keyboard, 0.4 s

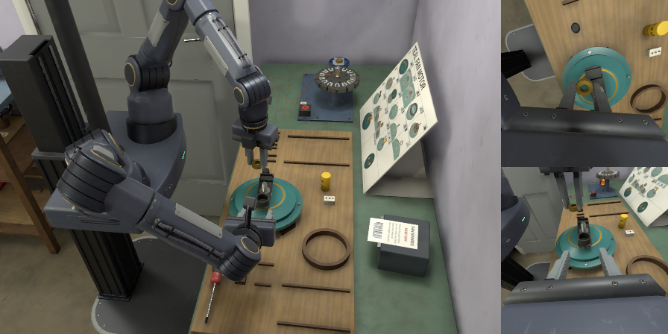R -38 825 763, 14 42 90, 99 0 -16, 52. L -35 810 941, 0 100 0, 88 0 -47, 29. Base. Camera 958, -4 66 75, 100 6 0

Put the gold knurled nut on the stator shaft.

L> d13 r8 s39 q25 x29
